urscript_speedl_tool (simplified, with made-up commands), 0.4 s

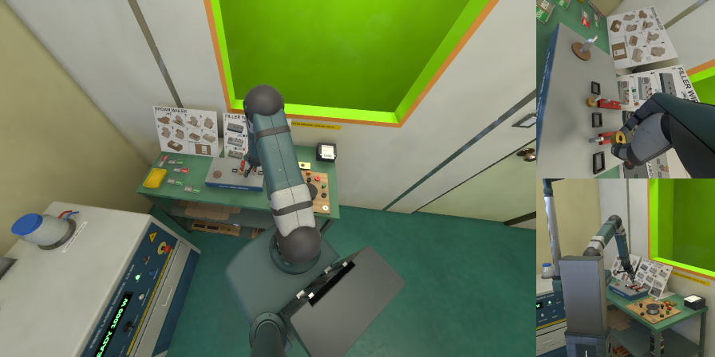R -83 805 629, 22 96 16, -60 1 80, 7, tips 14 31 124, 15 62 126, 7 45 65. Base. Head -35 56. Camera 1797, 0 83 56, 100 0 0

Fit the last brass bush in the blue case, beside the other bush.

speedl(in_tool([0.013, 0.002, 0.036, -0.01, 0.00, -0.01]), a=5)
rq_move(255)
set_thumb([0.001, -0.009, 0.002])
set_index([0.000, 0.007, 0.000])
set_middle([0.000, -0.002, 0.005])
set_base([0.000, 0.000, 0.000])
set_head([0.00, 0.00])
